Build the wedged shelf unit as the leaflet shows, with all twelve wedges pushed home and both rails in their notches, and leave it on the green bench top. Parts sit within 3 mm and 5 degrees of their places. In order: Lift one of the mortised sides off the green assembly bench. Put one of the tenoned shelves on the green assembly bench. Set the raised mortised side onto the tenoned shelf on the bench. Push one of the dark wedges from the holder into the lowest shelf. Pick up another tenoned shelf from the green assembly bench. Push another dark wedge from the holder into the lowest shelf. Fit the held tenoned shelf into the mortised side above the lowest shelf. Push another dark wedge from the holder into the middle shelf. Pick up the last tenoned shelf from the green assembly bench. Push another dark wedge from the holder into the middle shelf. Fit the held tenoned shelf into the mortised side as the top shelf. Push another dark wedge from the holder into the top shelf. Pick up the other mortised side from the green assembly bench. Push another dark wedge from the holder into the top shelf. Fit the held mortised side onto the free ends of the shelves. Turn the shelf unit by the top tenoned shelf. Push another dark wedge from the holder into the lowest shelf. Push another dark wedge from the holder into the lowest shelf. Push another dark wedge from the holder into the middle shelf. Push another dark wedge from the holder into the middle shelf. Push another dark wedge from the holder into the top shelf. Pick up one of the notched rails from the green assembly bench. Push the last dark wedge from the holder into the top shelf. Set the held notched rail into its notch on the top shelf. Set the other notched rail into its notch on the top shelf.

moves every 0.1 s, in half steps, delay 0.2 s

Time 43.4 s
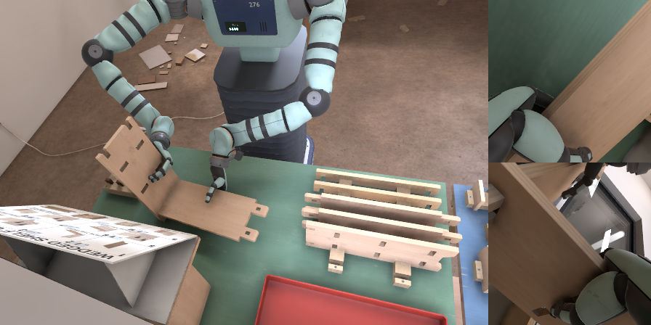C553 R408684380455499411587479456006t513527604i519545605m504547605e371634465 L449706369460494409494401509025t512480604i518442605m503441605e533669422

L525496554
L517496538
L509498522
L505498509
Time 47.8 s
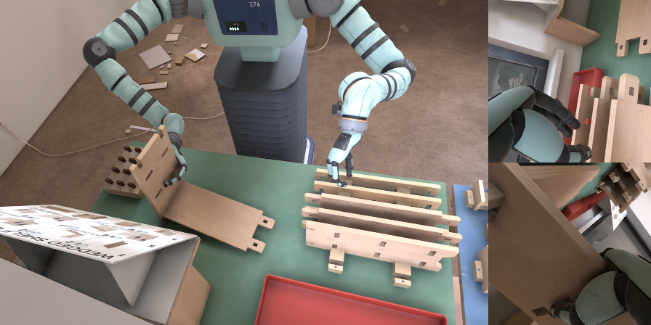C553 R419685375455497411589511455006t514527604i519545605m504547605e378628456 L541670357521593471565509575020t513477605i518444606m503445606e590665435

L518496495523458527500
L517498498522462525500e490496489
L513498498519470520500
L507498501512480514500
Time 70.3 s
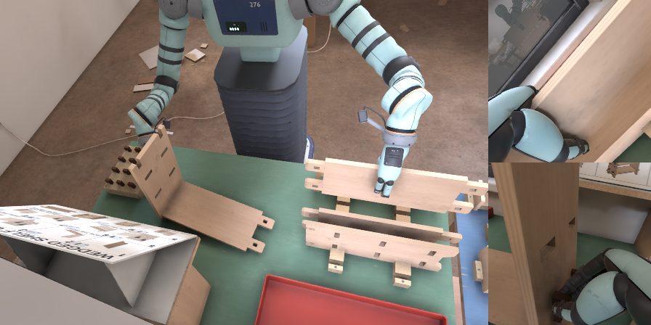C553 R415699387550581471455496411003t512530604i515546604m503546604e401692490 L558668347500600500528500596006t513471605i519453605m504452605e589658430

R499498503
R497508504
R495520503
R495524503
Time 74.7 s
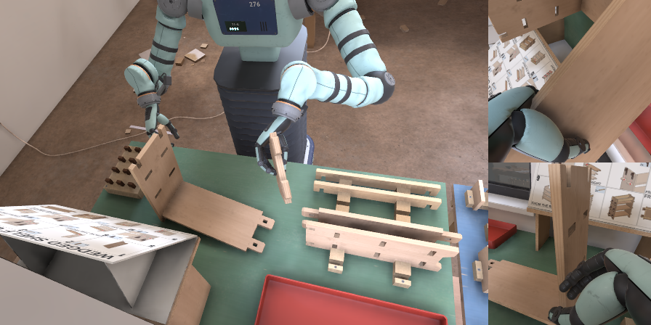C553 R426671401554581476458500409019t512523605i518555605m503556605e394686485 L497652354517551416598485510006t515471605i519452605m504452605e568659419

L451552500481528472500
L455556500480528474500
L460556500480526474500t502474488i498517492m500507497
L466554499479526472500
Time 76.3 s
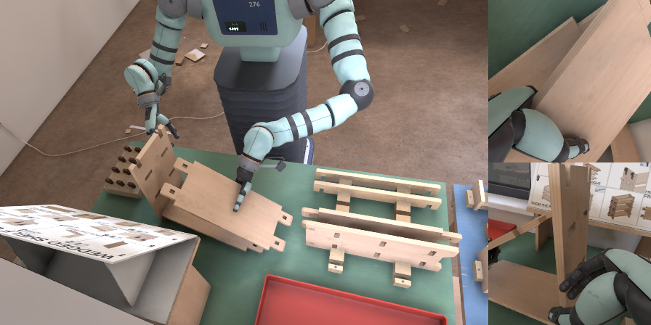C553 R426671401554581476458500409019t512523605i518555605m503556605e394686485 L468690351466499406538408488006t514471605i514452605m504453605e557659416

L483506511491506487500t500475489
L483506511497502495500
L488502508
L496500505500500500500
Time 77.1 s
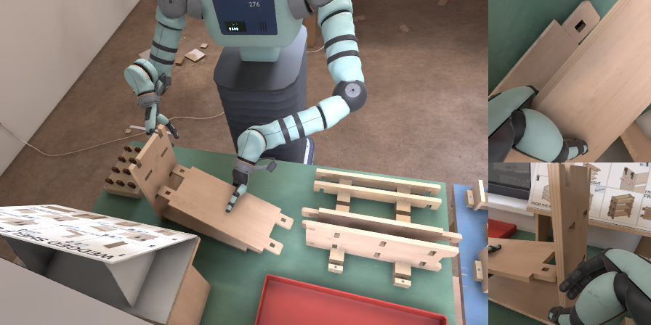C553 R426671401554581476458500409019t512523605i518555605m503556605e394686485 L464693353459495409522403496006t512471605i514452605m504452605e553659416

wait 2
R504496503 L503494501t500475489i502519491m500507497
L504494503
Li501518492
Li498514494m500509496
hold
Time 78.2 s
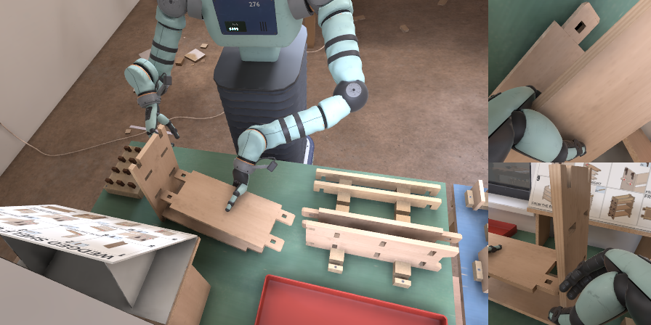C553 R426671401554581476458500409019t512523605i518555605m503556605e394686485 L465693353459495409523403495006t510471604i516453605m504451606e553659416

L503498501504500507500i494508497
L503496501501500506500
L503496501500500504500t505475489i495511495
L501496502i497514494
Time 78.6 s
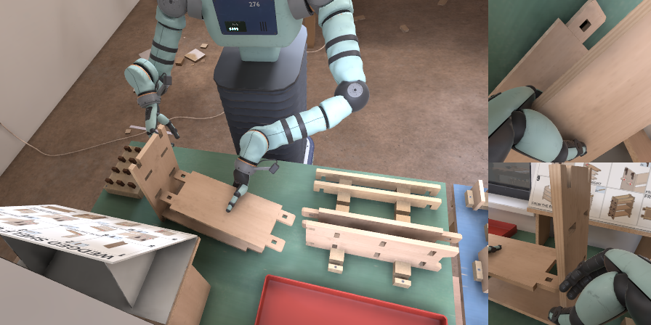C553 R426671401554581476458500409019t512523605i518555605m503556605e394686485 L465694352459495409529405492006t510471604i521453606m504451606e554660416

hold
Lt506475489i499515493
hold
hold
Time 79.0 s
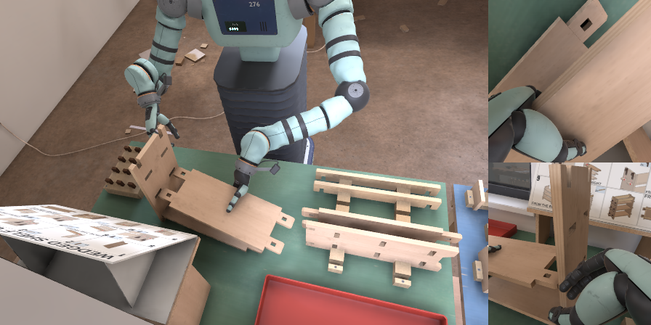C553 R426671401554581476458500409019t512523605i518555605m503556605e394686485 L465694352459494409530405492006t511471604i519453606m504451606e555660416

L500492504501496497500i495512495
L498492505501494493500
L496492505500496496500
L496494505t506475489i498515493
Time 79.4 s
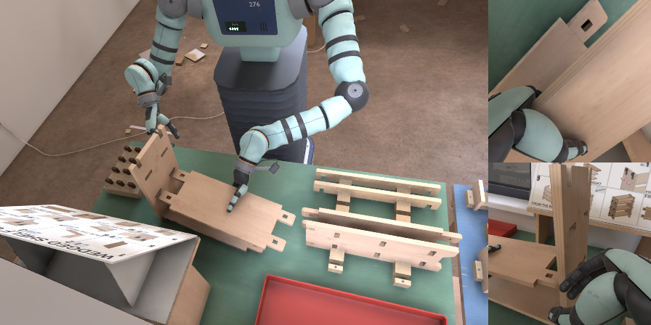C553 R427671401554581476458500409019t512523605i518555605m503556605e394686485 L465693353461496408528404493007t511471604i519453606m504451606e553660416

L496494505
L496494505
L494494505
L493494508
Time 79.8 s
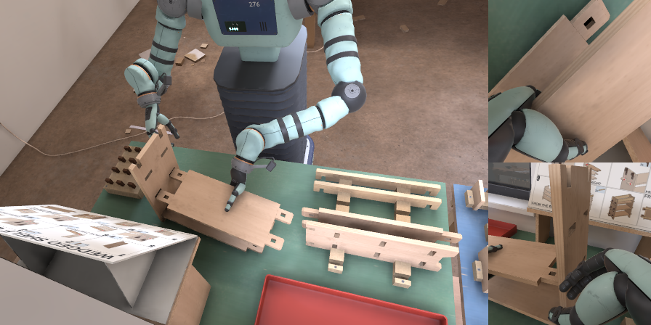C553 R426671401554581476458500409019t512523605i518555605m503556605e394686485 L463693353462496408527404493006t512471605i520453605m504451606e552660416

L493496508
L496496505
hold
Lt506475489
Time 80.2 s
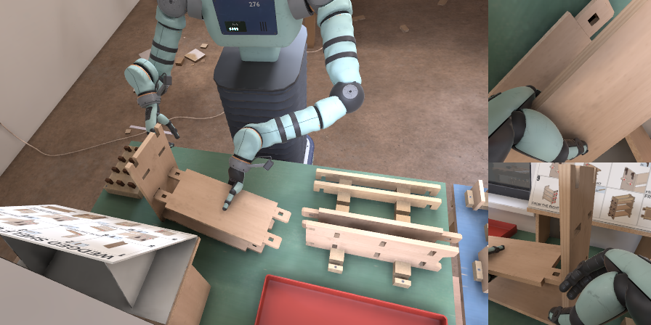C553 R426671401554581476458500409019t512523605i518555605m503556605e394686485 L462693354462496408527404493006t512471605i520453605m504451606e551660416

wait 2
L509496500
L516498496
L516498496t507474488m500510495
L513498498
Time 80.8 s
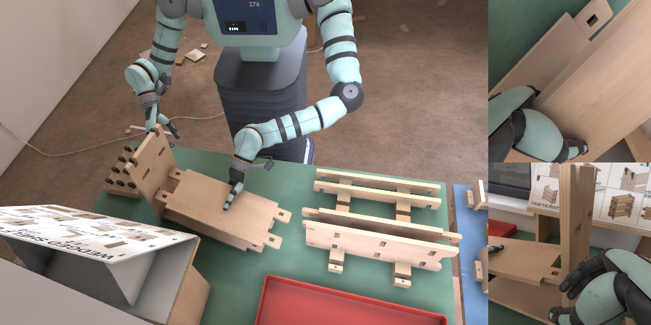C553 R426671401554581476458500409019t512523605i518555605m503556605e394686485 L463693353462496408527404493006t512471605i520453605m504451606e552660416

L508498498
L506498499
hold
hold
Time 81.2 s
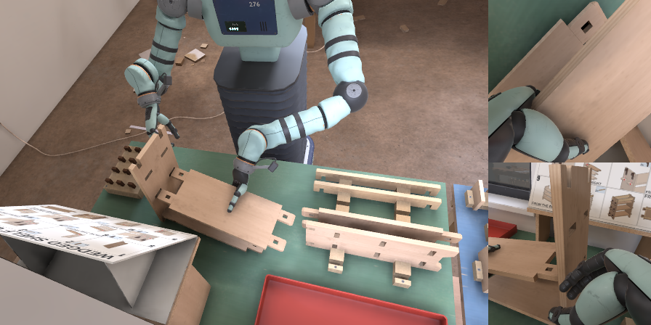C553 R426671401554581476458500409019t512523605i518555605m503556605e394686485 L465693352462496408527404493006t513471605i520453605m503451605e553660416

hold
L500494504498500496500
L501494506496502493500
L501494506497502495500
L502496504497500495500t506475489i496516493
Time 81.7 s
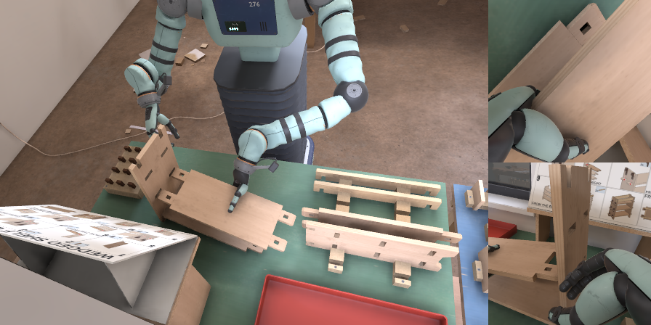C553 R426671401554581476458500409019t512523605i518555605m503556605e394686485 L465693353461496408525403494006t513471605i520453605m503452605e553660416

L502496504
L502496504497502499500
hold
L501496502500500500500i503517492m501506497
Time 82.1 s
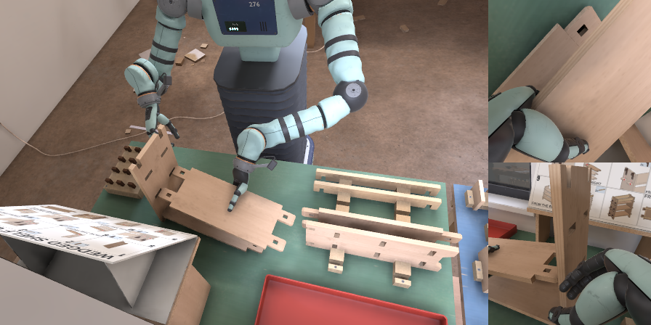C553 R426671401554581476458500409019t512523605i518555605m503556605e394686485 L465693353460495408522403495006t515471605i514452605m503453605e553660416

Lt501475489i503518492m501504498
hold
Lt499476489m500505498
hold
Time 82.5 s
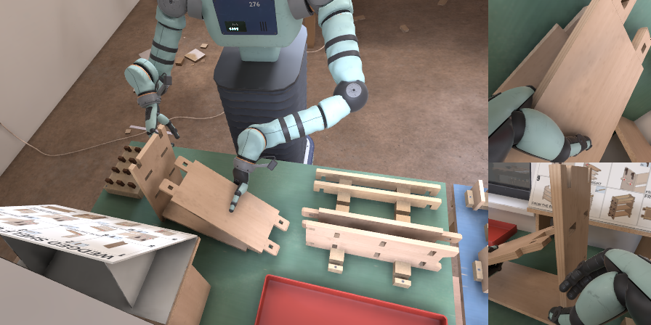C553 R426671401554581476458500409019t512523605i518555605m503556605e394686485 L465693353460495408522403496005t518470605i514452605m504454604e553659416

hold
Lt498476489
hold
hold
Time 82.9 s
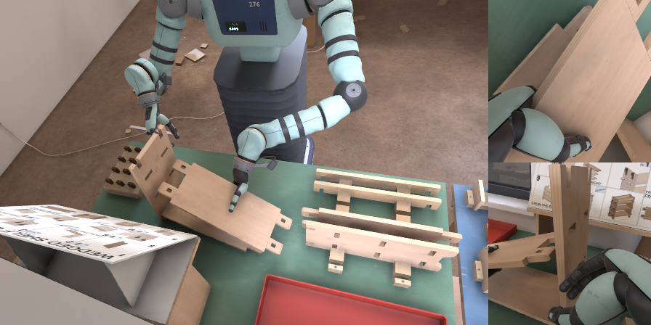C553 R426671401554581476458500409019t512523605i518555605m503556605e394686485 L465693353460495408522403496005t517470605i515452606m503454605e553659416

hold
Lt498476489
hold
hold
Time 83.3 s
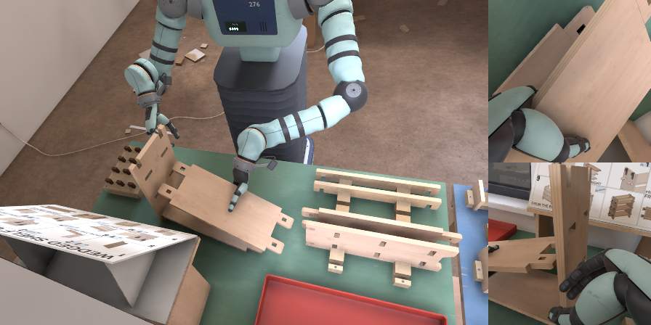C553 R426671401554581476458500409019t512523605i518555605m503556605e394686485 L465693353460495408522403496005t515471605i516452605m503453605e553659416

hold
hold
hold
hold
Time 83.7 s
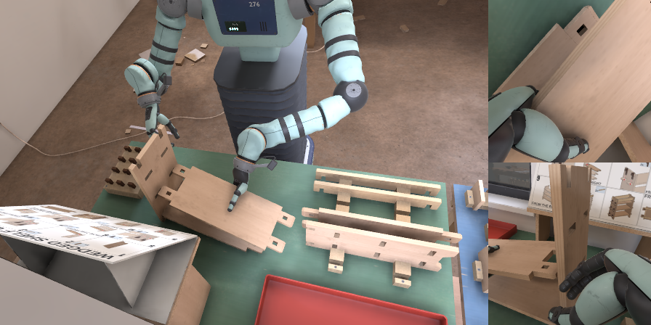C553 R426671401554581476458500409019t512523605i518555605m503556605e394686485 L465693353460495408522403496006t514471605i516452605m503452605e553659416

Lt499476489m501508496
hold
hold
hold
hold
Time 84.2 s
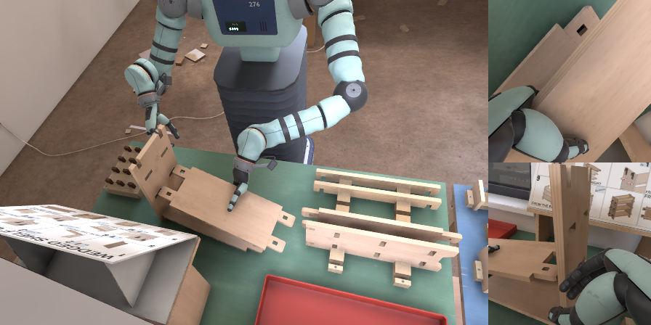C553 R426671401554581476458500409019t512523605i518555605m503556605e394686485 L465693353460495408522403496006t513471605i516452605m503452605e553659416

hold
hold
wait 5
L498494501498500496500
L494494501495500494500
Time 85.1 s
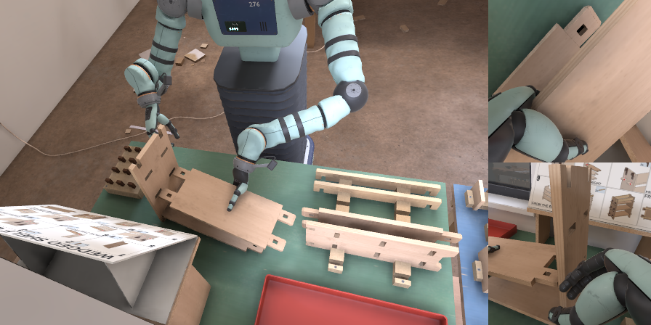C553 R426671401554581476458500409019t512523605i518555605m503556605e394686485 L465693353460495408522403496006t512471605i516452605m503452605e553659416

L492496502
L495494503
L496494505
L494494505
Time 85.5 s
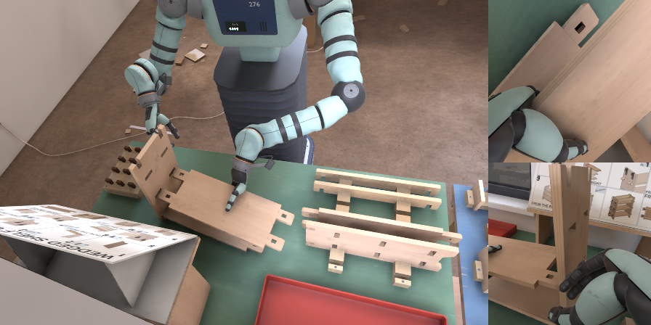C553 R426671401554581476458500409019t512523605i518555605m503556605e394686485 L464693353460494409519402498006t512471604i516452605m503452605e551659416

L492494506
L492494506
L494494505t499476489
hold
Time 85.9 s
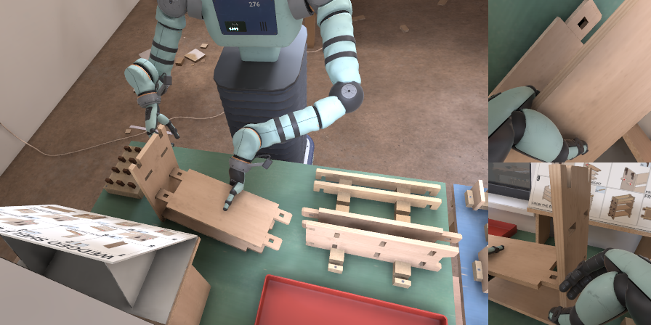C553 R426671401554581476458500409019t512523605i518555605m503556605e394686485 L462693354460494409519402498006t512471604i516452605m503452605e550660416

hold
hold
L490494507
L480492513
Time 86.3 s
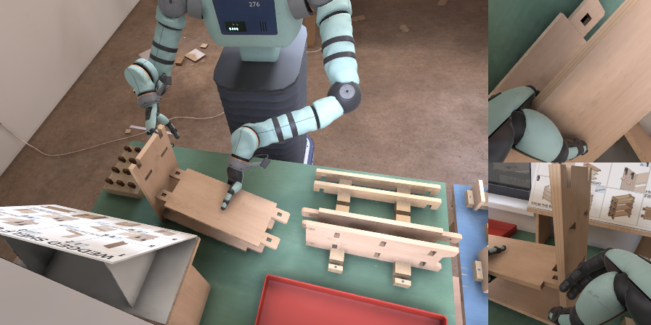C553 R426671401554581476458500409019t512523605i518555605m503556605e394686485 L461693354460494409519402498006t512471604i516452605m503452605e549660416

L474490515
L474490515
L476492514
L478492514
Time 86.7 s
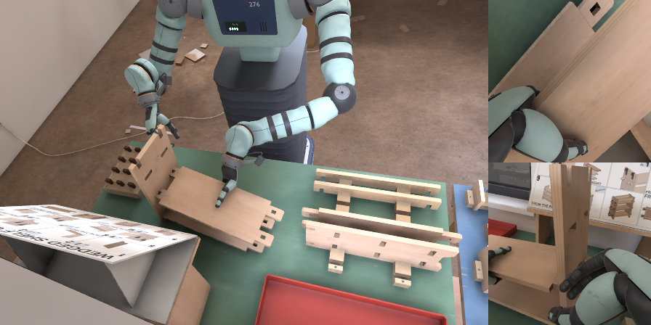C553 R426671401554581476458500409019t512523605i518555605m503556605e394686485 L456692357460494409519402498006t512471604i516452605m503452605e545660416

L485496510501500502500
L492500506503500505500
L496502506503500505500
L498500505502500504500
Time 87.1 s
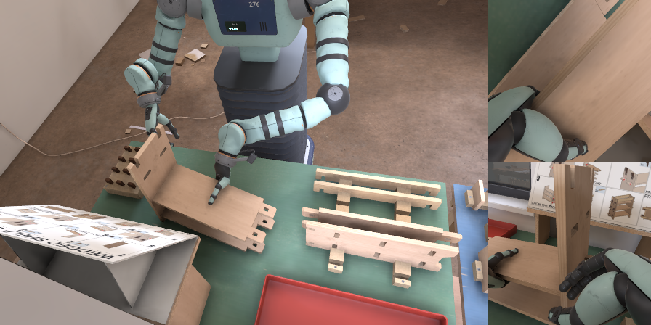C553 R426671401554581476458500409019t512523605i518555605m503556605e394686485 L452692358460494408521402497006t512471604i516453605m503452605e542661416

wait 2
L499498503
hold
Lt499477491i501516493m500507497
R482504509496500500500 Lt499490497i501507498m500503499
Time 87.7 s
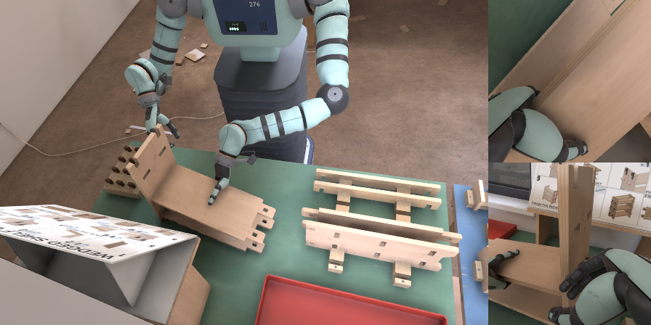C553 R427671401554581476458500409019t512523605i518555605m503556605e394686485 L452692358460495408522403496006t512471605i516453605m503452605e542661416

R457516517493500499500 Lt500501500i499500500m501500500
R430536525487498497500 Li499499500m500499500
R406554527484496495500e502528589 Lt500501500i499498500m500498500
R394566525486492494500e501518578 Lt500502500i499498500m500498500
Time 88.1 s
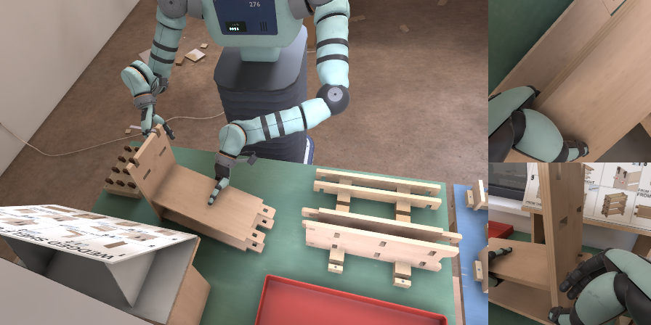C553 R418675404555579472459496409019t512523605i518555605m503556605e392688495 L452692358460495408522403496010t512473605i516451606m504451606e541661416

R393572519492488493500e492504556 L502496504t500504499i499497499m500497499
R395570513500486491500e480490526 L508496516t500507500i500491499m500491499
R398564511506486490500e470480502 L519498537i501490499m500491499
R420546511507488492500 L531498556t501503500i502493499e536528518
